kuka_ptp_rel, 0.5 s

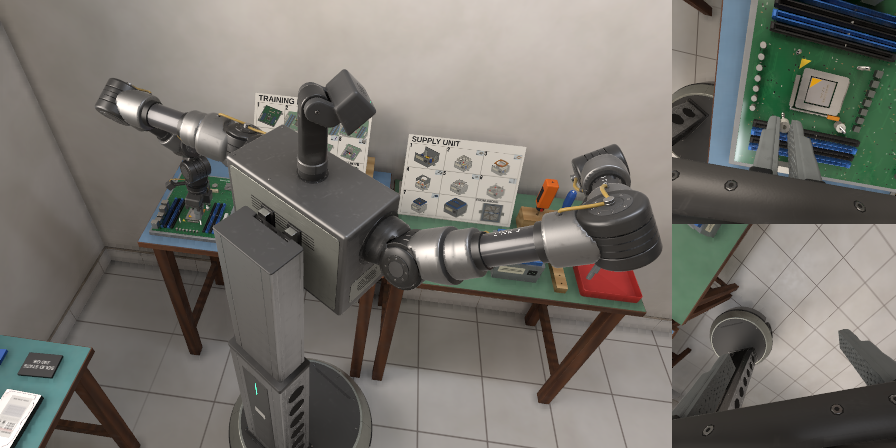R joints -15 130 15 114 -68 33 131, 401 -490 1267, 0 0 -100, 0 -100 0, 110. L joints 72 112 -131 129 -40 -31 37, 68 549 922, -6 9 -99, 82 57 0, 10. Torso joints 879. Base. Camera -523 -547 2129, 53 44 -73, 67 -74 4

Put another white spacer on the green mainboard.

R: PTP_REL {A1 -0.02, A2 0.15, A3 0.06, A4 -0.17, A5 -0.04, A6 0.19, A7 -0.08}
L: PTP_REL {A1 -0.51, A2 -0.73, A3 -0.53, A4 -0.37, A5 1.19, A6 -0.12, A7 -0.08}
L: GRIP(8.0)
SET_torso({t1 -1.2})
